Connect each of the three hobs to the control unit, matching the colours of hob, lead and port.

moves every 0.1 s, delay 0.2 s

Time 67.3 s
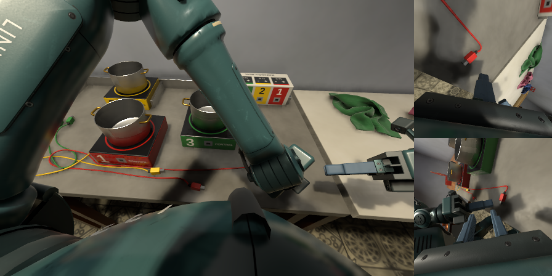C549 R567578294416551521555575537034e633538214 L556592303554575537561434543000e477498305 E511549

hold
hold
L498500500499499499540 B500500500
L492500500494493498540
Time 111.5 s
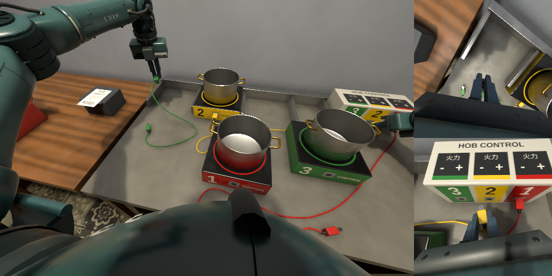C549 R652597350511578561599491493018e633544243 L452573395499599511599500513007e422524321 E511549

R502511502501503501500
hold
hold
R500500500
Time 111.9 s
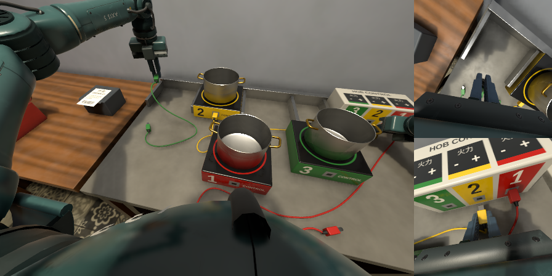C549 R655603351515576563597500476018e633545244 L452573395499599511599500513007e422524321 E511549

R500500501
R501501504500499500500
R502501508500498500500
R502501509
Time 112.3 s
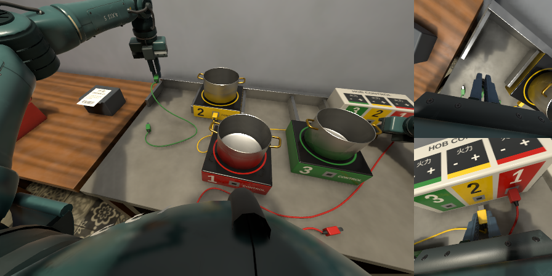C549 R655603351515576563597500476018e633545244 L452573395499599511599500513007e423524321 E511549

R501500508
R501500506
R501499506
R502500506
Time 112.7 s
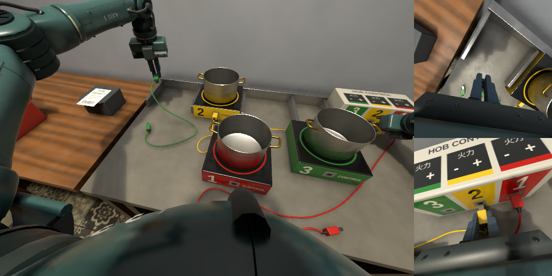C549 R656603354514576563598500478018e632546248 L452573395499599511599500513007e423524321 E511549

R502500505
R501501504
hold
hold
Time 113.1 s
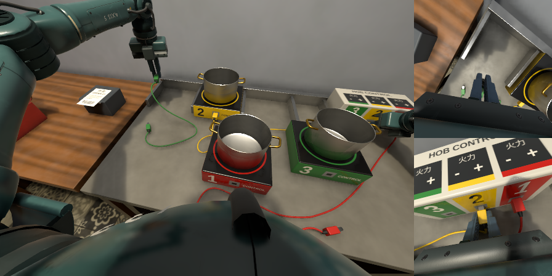C549 R656603356514576563598500478018e631547250 L452573395499599511599500513007e423524321 E511549

hold
R501501504
R501501506
R502501508
R502501510
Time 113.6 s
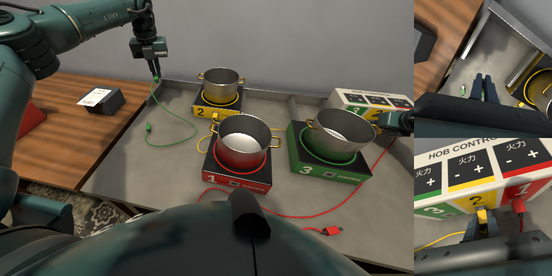C549 R656603357514576563598500478018e630547251 L452573395499599511599500513007e423524321 E511549

R503500512
R503500512
hold
hold
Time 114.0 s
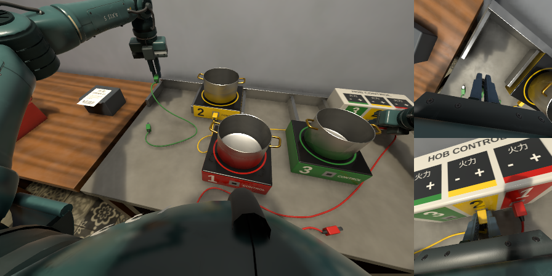C548 R657603359514577562598500478018e630547254 L452572396499599512599500513007e423524321 E511549

R502500510
hold
R501500508
R501499504
